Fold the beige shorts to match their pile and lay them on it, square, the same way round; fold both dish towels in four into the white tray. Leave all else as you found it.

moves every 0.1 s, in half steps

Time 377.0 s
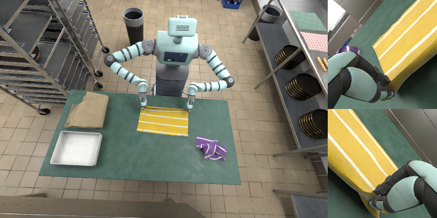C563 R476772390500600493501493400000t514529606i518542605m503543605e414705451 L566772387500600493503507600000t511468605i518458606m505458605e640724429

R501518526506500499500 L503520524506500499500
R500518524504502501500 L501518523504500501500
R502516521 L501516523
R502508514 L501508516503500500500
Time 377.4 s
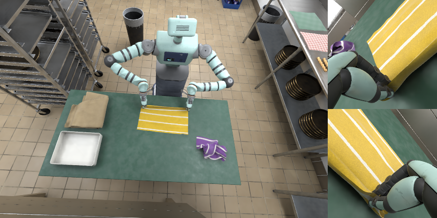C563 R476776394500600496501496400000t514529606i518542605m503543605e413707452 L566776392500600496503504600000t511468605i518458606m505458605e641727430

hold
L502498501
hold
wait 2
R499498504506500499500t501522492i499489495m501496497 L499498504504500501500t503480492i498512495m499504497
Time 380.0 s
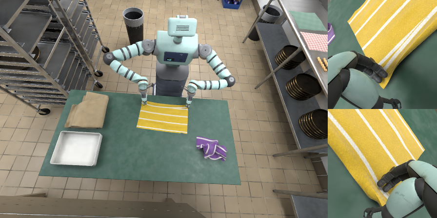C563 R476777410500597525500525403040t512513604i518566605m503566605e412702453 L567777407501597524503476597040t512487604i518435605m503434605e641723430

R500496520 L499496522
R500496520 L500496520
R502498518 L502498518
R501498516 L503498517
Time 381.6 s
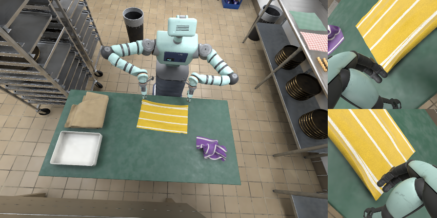C563 R476765416500597525500525403040t512513604i518566605m503566605e411694459 L567765414501597524503476597040t512487604i518435605m503434605e642713428

hold
hold
R499498502
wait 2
R500496503
hold
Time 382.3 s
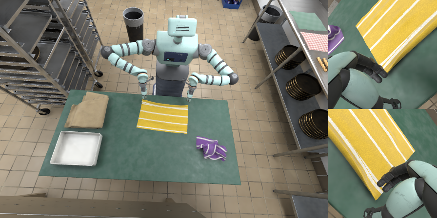C563 R476764417500597525500525403040t512513604i518566605m503566605e410694459 L567765414501597524503476597040t512487604i518435605m503434605e642713428

R500498497
R498500486
R496502478
R496506475502500501500
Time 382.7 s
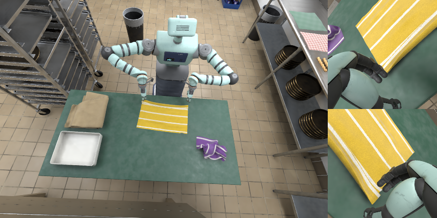C563 R475765413500597525500525403040t512513604i518566605m503566605e411694458 L567765414501597524503476597040t512487604i518435605m503434605e642713428

R494510474
R493514473
R491520474500500500500
R490526480503500500500
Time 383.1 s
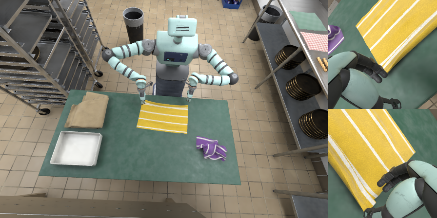C563 R473770407500596527500527404040t512513604i518566605m503566605e412697455 L567765414501597524503476597040t512487604i518435605m503434605e642713428

R492528487
R495528497
R498522506500500500500
R501516513
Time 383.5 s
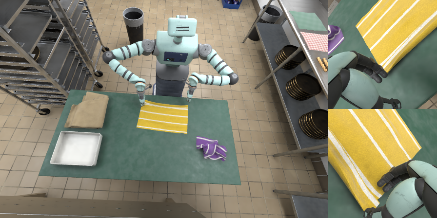C563 R472776406500596528500528404040t512513604i518566605m503566605e412700454 L567765414501597524503476597040t512487604i518435605m503434605e642713428

R501508513
R501502508
hold
hold
hold
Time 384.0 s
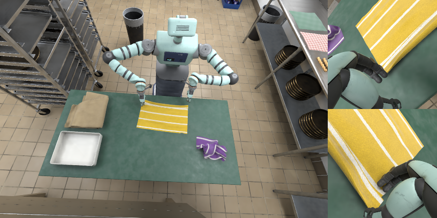C563 R472777407500596528500528404040t512513604i518566605m503566605e412701454 L567765414501597524503476597040t512487604i518435605m503434605e642713428

R501498506
R500498510
R500498514
R501496516
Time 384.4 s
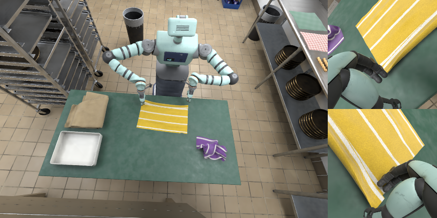C563 R472777409500596528501528404040t512513604i518566605m503566605e411701455 L567765414501597524503476597040t512487604i518435605m503434605e642713428

R503496517
R502498518
R502498518
R504498518
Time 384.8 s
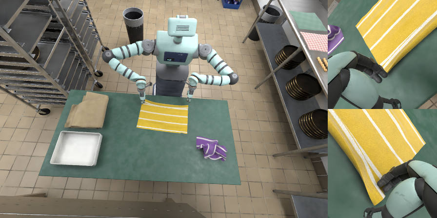C563 R472777413500596527500527404040t512513604i518566605m503566605e411701457 L567765414501597524503476597040t512487604i518435605m503434605e642713428

R504498518502502501500
R503496517
R504496518503500500500
R504496518
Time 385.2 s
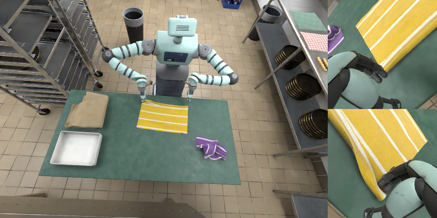C563 R473777416500596529500529404040t512513604i518566605m503566605e410700457 L567765414501597524503476597040t512487604i518435605m503434605e642713428

R503496517503500500500
R504496515
R504496512502500501500
R504496512
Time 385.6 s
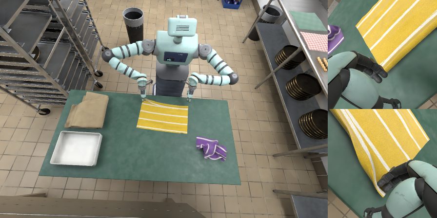C563 R473777419500595530500530405040t512513604i518566605m503566605e410700458 L567765414501597524503476597040t512487604i518435605m503434605e642713428

R503496510503500500500
hold
hold
hold
hold
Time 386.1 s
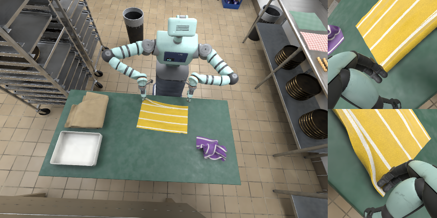C563 R474777420500595531500531405040t512513604i518566605m503566605e410700458 L567765414501597524503476597040t512487604i518435605m503434605e642713428

R511498498498498499500 L509490501497504500500
R520498497497496500500 L518484498497508500500
R522496496499496502500 L524482497497510500500
R523496495500496500500 L524482500497510500500
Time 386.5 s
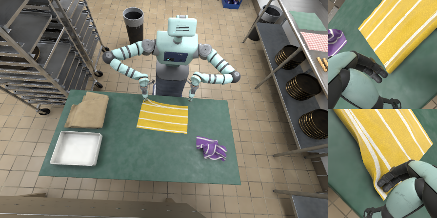C563 R478777419499595531502531405040t512513604i518566605m503566605e412701455 L570762413502598522509478597040t512487604i518435605m503434605e646711431

R526496494498496499500 L526482499494510501500
R526498494497496500500 L526482499494510501500
R526498494497496500500 L526482499497510500500
R526498494498496499500 L526482499497510500500
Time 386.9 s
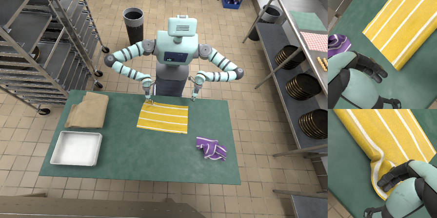C563 R483777417498596529505529405040t512513604i518566605m503566605e415703449 L576758412503598519516481597040t512487604i518435605m503434605e652709438

R529496494500494500500e518502471 L527484497496510499500
R531496495500494500500 L527484497494510501500
R531498495498496499500 L527486497496512502500
R533498494498496499500 L527486497497512500500
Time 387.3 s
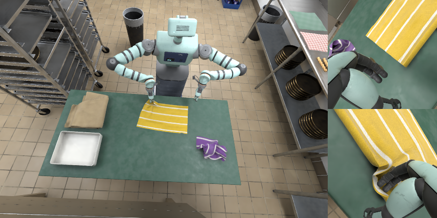C563 R490777415497596529509529405040t512513604i518566605m503566605e419705444 L582756411503599515525484596040t512487604i518435605m503434605e658706445

R535496496497496500500 L528488498497512500500
R535496496497496500500 L530488496496514502500
R536498494498496499500 L528488495496514502500
R538498495500494500500 L527488497497512500500
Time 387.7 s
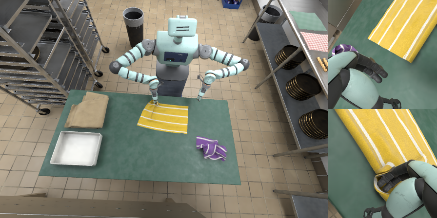C563 R498777414496596528512528405040t512513604i518566605m503566605e425707437 L588754410504599512535487593040t512487604i518435605m503434605e663702454

R538498495500494500500 L527488497497512500500
R538498495498496499500 L527490497496514502500
R538496495498496499500 L526490499496514502500
R538496495498494499500 L524490497497512500500
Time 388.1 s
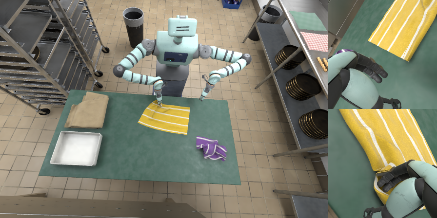C563 R507777412495596527516528405040t512513604i518566605m503566605e432708431 L594752409504599509544490589040t512487604i518435605m503434605e666697462

R538498495498494499500 L522492496497512500500
R540498496498496499500 L522494496497512500500
R540498496498496499500 L521492498499510502500
R540498496498494499500 L520492500499510502500
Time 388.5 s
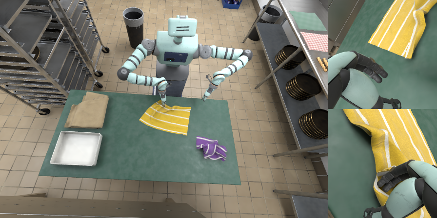C563 R514777411495596527519527406040t512513604i518566605m503566605e439710426 L599751408504600508551491586040t512487604i518435605m503434605e667693468

R538496498 L520492500497512500500
R538496498498496499500 L518494498497512500500
R538498498498494499500 L518494498499512502500
R538498498498494499500 L520494497499512502500
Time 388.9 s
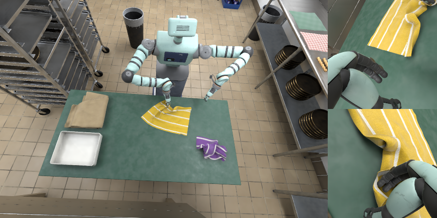C563 R524777410494597525523526406040t512513604i518566605m503566605e447711422 L604750407504600506560493580040t512487604i518435605m503434605e667689473

R540498496500496500500 L517494497496512502500
R538498498500496500500 L517492497496510502500
R538496498498494499500 L517492497497510500500
R538496498498494499500 L515494496497510500500
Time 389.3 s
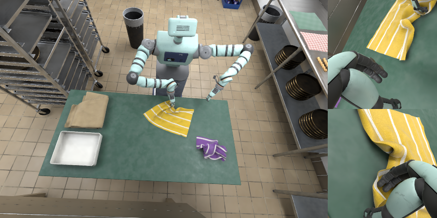C563 R533777409493597525527526407040t512513604i518566605m503566605e456712419 L608749405503600503566496575040t512487604i518435605m503434605e667686476

R538498498498494499500 L513496495499510502500
R538498498 L515494496499510502500
R536496498500496500500 L514494498498510503500
R536496498500494500500 L514494498498510503500
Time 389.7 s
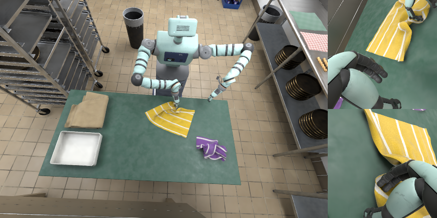C563 R542777408491597525530526408040t512513604i518566605m503566605e464712417 L611749404501600502572498569040t512487604i518435605m503434605e667685477

R536496498498494499500 L511494498497510500500
R536498498498496499500 L511494498497510500500
R534498500500496500500 L511494498499508502500
R534496500500496500500 L510494497499508502500
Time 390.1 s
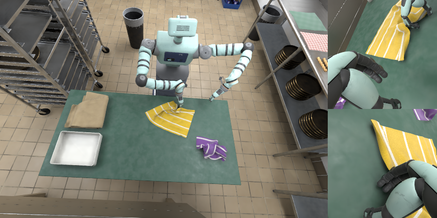C563 R550777407490597524533526409040t512513604i518566605m503566605e472713416 L614748403500600500577500564040t512487604i518435605m503434605e667684478

R534496500498496499500 L507494500500508500500
R534498500500496497500 L507494500500506500500
R534498500501494498500 L506492499500506500500
R532496500 L506492499500506500500
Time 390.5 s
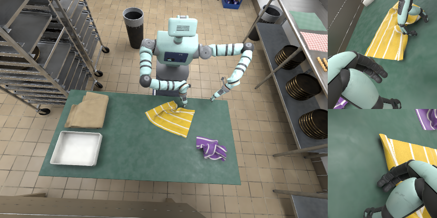C563 R558777407490596524537526411040t512513604i518566605m503566605e479714416 L616747402499600501580500560040t512487604i518435605m503434605e667685478

R529496501498496499500 L506494499498506499500
R528496503498496499500 L504496501498506499500
R528496505500496500500 L504496501500506500500
R526498509500496500500 L504494501500506500500
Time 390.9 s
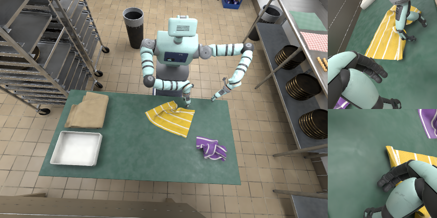C563 R565777407489596524539526412040t512513604i518566605m503566605e486715416 L617747402500600500583500556040t512487604i518435605m503434605e667685477

R523496509498496499500 L503496500500504500500
R522496511498496499500 L503496500500504500500
R521494515500496500500 L503496500500504500500
R520494517500496500500 L503496500500504500500
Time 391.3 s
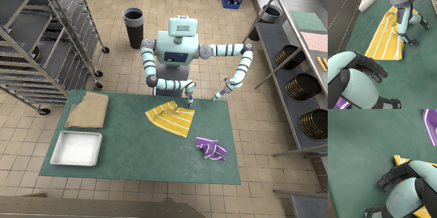C563 R570777410488597524542526413040t512513604i518566605m503566605e491715417 L618747401499600500584500554040t512487604i518435605m503434605e667686477

R510496510
hold
hold
hold
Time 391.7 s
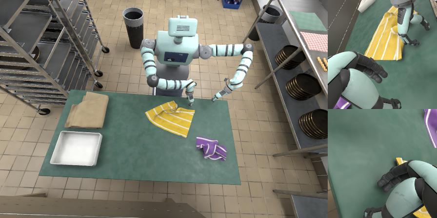C563 R571777410488597523543526413040t512513604i518566605m503566605e492715417 L619747401499600500585500553040t512487604i518435605m503434605e667686477

R499496502
hold
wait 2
R492484504498502499500t500505500i500495500m500495500 L483500490t500495500i500505500m500505500
R487472505497504498500 L469502475498502499500
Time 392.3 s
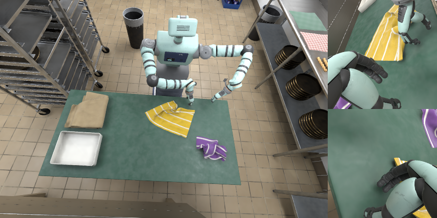C563 R570775411489597522542525413036t512515605i518564605m503564605e491714417 L616747399499600500585500553036t513486604i518437605m503436605e667687475

R484464506497504498500t500501500i500499500m500499500 L460504467
R481460506497504498500t501506499i500496499m500498499 L458506463500502500500t500495500i500502500m500501500
R477456505496506499500t500501500i500499500m500499500 L455506460500502500500t500499500m500501500
R472456505494506498500t501505499i500496499 L451506458498502499500t500495499i500503499m500502500
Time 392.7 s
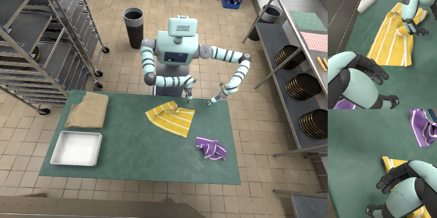C563 R566766411491598519539521410030t513519604i518560605m504561605e487708416 L607749390500600501586500551029t513481604i518440605m503439605e667698464

R468460507494506498500t501510498i500493499m500496500 L451508458498504499500t500501500i500499500m500501500
R463468508494508498500t500499500i500501500m500499500 L451508458498504499500i500499500e472530436
R458478507494512498500 L453508459498504499500e472528443
R452488505494516498500i500504501 L455508460e469530446
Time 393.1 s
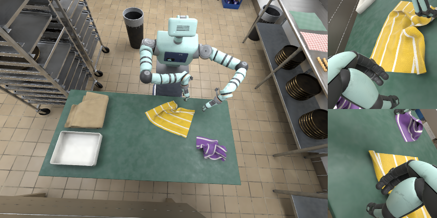C563 R559761412494599516534517407026t513521604i518559605m504560605e480701415 L598752381500600501587499549029t513482604i518439605m503440605e661705450

R447494502496520499500 L456510461498502499500
R441496497494522501500m500501500 L458510463498504499500
R436498494493524500500 L460510464497504500500
R431498490493526500500 L463510466
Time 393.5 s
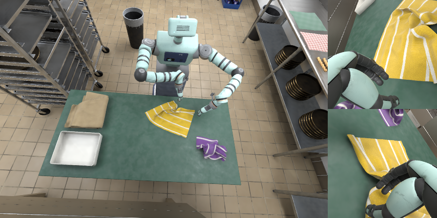C563 R547761411498599511518512402030t513518604i518560605m503561605e471697416 L589755372501600500589499547029t513482604i518439605m503440605e654710440

R425498488493524503500 L464508467500502500500
R421498483493522503500 L466508471500504500500
R421496480493522500500 L470508474
R421496480493522500500 L473508476497502500500
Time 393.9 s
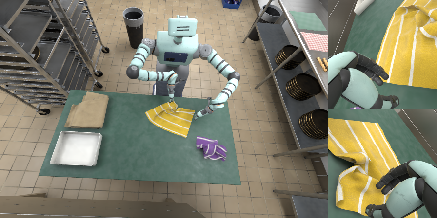C563 R528761406500600506498506400030t513518604i518560605m503561605e459694418 L582758364500600500590499544029t513482604i518439605m503440605e647714432

R421498480494520501500 L476506478497504500500
R423498480494520501500 L480504483
R426498479494518501500 L485504487500502500500
R432498481494516501500 L488504489
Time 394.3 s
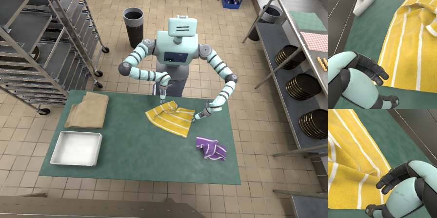C563 R511761401500600502484502401030t513518604i518560605m503561605e445693424 L578760360500600500591500542029t513482604i518439605m503440605e642716428

R440496484496514502500 L490504490498502499500
R450496487497510500500 L492502494
R471498492497506500500
R490498500 L499498502
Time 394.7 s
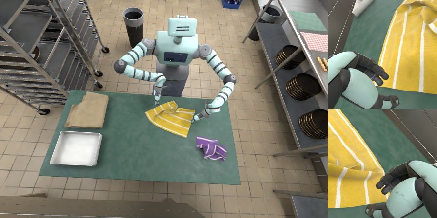C563 R502761398500600499477500403030t513518604i518560605m503561605e437693428 L576761359501600500591500542029t513482604i518439605m503440605e639717427

hold
hold
L499496502 B501499500
B507493500
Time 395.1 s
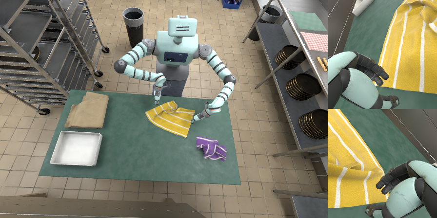C563 R502760398500600499477499403030t513518604i518560605m503561605e437693428 L576761358500600499591500542029t513482604i518439605m503440605e639717427

B518484499
B528475499
B533470499
B531472499
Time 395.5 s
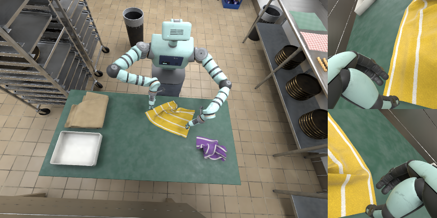C563 R490761385500600500477500403030t513518604i518560605m503561605e426693418 L563761345501600500591499541029t513482604i518439605m503440605e628717415

B523480499
B511490499
hold
hold
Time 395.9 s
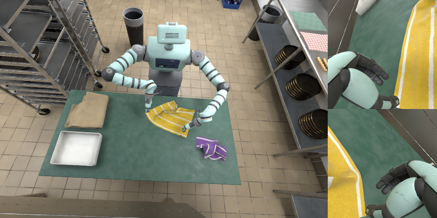C563 R486761382500600500477500403030t513518604i518560605m503561605e421693412 L559761342501600500591499541029t513482604i518439605m503440605e624717410

hold
hold
hold
hold
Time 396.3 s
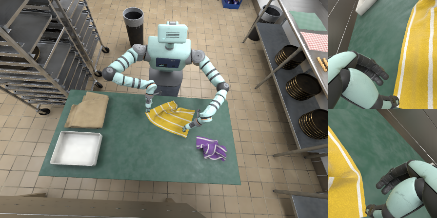C563 R486761381500600500476500403030t513518604i518560605m503561605e421693412 L559761342501600500591499541029t513482604i518439605m503440605e623717410

hold
hold
hold
R498510499 L497510498
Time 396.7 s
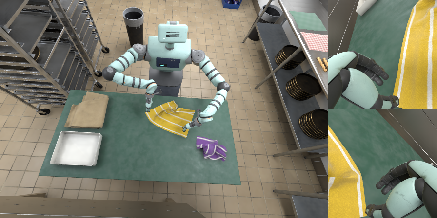C563 R486761382500600499477499403030t513518604i518560605m503561605e421693412 L560761342501600499591500541029t513482604i518439605m503440605e623717410

R497526498500502500500 L496524492
R497536498500504500500 L497534490500502500500
R498540499500506500500 L496540492
R498542499 L496542492
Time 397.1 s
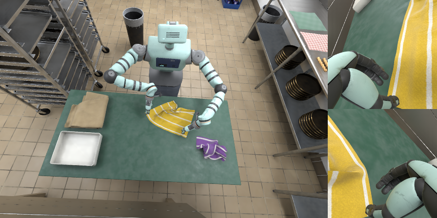C563 R486770381500600500473500404030t513518604i518560605m503561605e422698411 L559770339500600500592500540029t513482604i518439605m503440605e620722409

R498540499500504500500 L495540489500502500500
R498534499 L497536490
R497528500500504500500 L496528495
R497514500 L497514498
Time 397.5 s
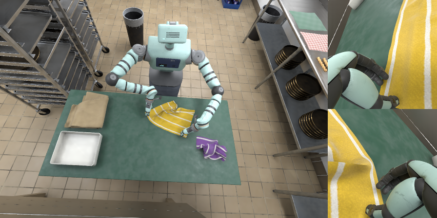C563 R485777380499600500471500404030t513518604i518560605m503561605e423704410 L558777337500600500592500539029t513482604i518439605m503440605e616726408

R499502502
hold
hold
R500498503
R500500503 L500498503
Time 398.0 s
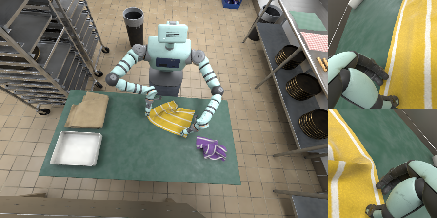C563 R485778380500600500471500404030t513518604i518560605m503561605e423705410 L558778337500600500592500540029t513482604i518439605m503440605e616727408

L500500503
R499500502 L500500503
R499502502 L498500503
R500502503 L498500503
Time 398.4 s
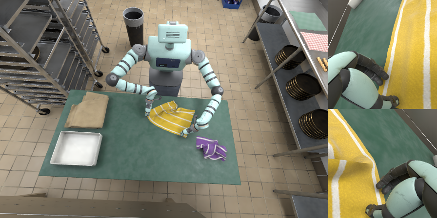C563 R485779380500600500471500404030t513518604i518560605m503561605e423706410 L558778337500600500592500540029t513482604i518439605m503440605e616727408

R500502503 L500502503
R499502502 L500502503
R499502502 L500502503
R499502502 L499502502
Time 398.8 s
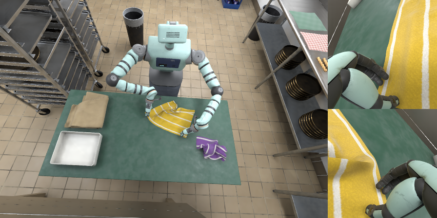C563 R485779380500600500471500404030t513518604i518560605m503561605e424706410 L558779337500600500592500540029t513482604i518439605m503440605e616728408

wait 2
Lm500499500
Ri500501500 Lm500499501
Li500500501
Rt500504500i500496500m500496500 Lt500495500i500504500m500504500
Lm500505500
